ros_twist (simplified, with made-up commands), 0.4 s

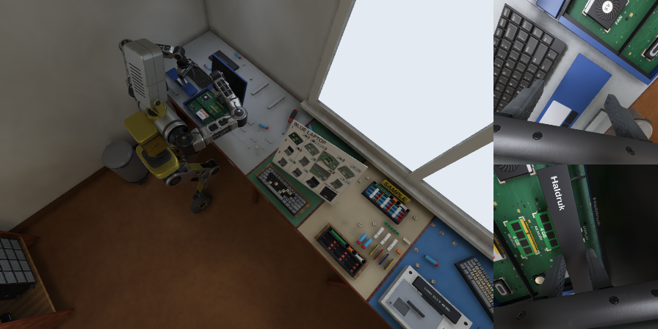R 445 12 86, 13 0 -99, 99 -2 13, 31. L 370 289 92, 1 -5 -100, -94 -34 0, 89. Base. Camera -80 -847 1268, 26 32 -91, 75 -66 -2

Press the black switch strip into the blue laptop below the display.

right_twist: {linear: {x: 0.040, y: 0.103, z: -0.057}, angular: {x: 0.01, y: -0.01, z: 0.05}}
right_gripper: {position: 0.000}
left_twist: {linear: {x: -0.042, y: 0.194, z: 0.008}, angular: {x: 0.09, y: 0.02, z: -0.67}}
left_gripper: {position: 0.089}
cmd_vel: {linear: {x: 0.000, y: 0.000}, angular: {z: 0.000}}
